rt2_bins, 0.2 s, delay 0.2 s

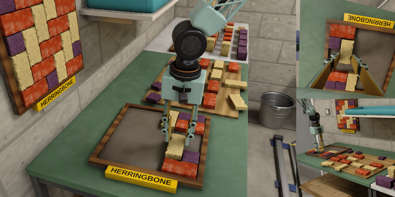R 738 175 66, 3 -4 -100, 100 6 2, 51. Base. Camera 621 846 622, 27 -81 -52, -95 -32 1

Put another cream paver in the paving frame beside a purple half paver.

0 128 129 126 128 128 128 197 128 128 128
